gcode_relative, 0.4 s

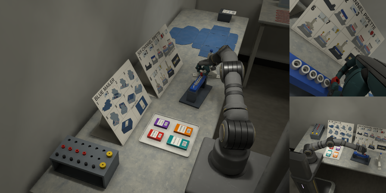R 305 -565 127, 2 -6 -100, 93 -36 4, 4, tips 15 27 90, 15 49 91, 6 38 53. Base. Camera 104 736 991, 30 -72 -63, -92 -40 2

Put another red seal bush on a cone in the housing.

G91 G1 X0.5 Y2.1 Z-3.4 A0.9 B3.0 C0.0 S0.0
